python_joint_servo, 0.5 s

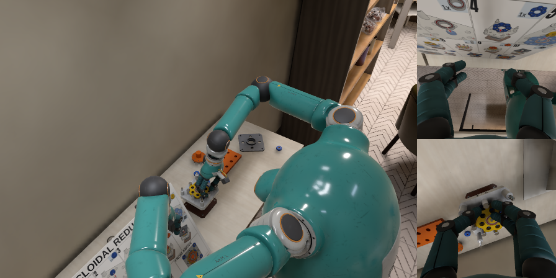R joints 93 35 -77 112 78 -79 23, 375 35 112, 10 14 -98, 26 95 17, 16, tips 0 -17 145, 12 16 147, -12 15 146. L joints 130 102 -115 134 -74 79 -40, 313 322 218, -1 0 -100, 0 -100 0, 73, tips 0 46 146, 12 -44 147, -12 -45 147. Torso joints 472. Base. Camera -83 642 1082, 43 -59 -69, -82 -58 -2
right.servo_j([1.619, 0.608, -1.340, 1.962, 1.367, -1.370, 0.401])
right.gripper.move(0.016)
right.move_thumb(0.000, -0.017, 0.145)
right.move_index(0.012, 0.016, 0.147)
right.move_middle(-0.012, 0.015, 0.146)
left.servo_j([2.277, 1.784, -2.010, 2.333, -1.284, 1.379, -0.696])
left.gripper.move(0.073)
left.move_thumb(0.000, 0.046, 0.146)
left.move_index(0.012, -0.044, 0.147)
left.move_middle(-0.012, -0.045, 0.147)
torso.move(0.472)
base.move(0.000, 0.000, 0.000)

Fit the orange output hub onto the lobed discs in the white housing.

right.servo_j([1.652, 0.657, -1.298, 1.956, 1.436, -1.402, 0.340])
right.gripper.move(0.042)
right.move_thumb(0.000, -0.030, 0.145)
right.move_index(0.012, 0.029, 0.146)
right.move_middle(-0.012, 0.029, 0.146)
left.servo_j([2.277, 1.783, -2.010, 2.332, -1.283, 1.379, -0.695])
left.move_index(0.012, -0.045, 0.147)
left.move_middle(-0.012, -0.044, 0.147)
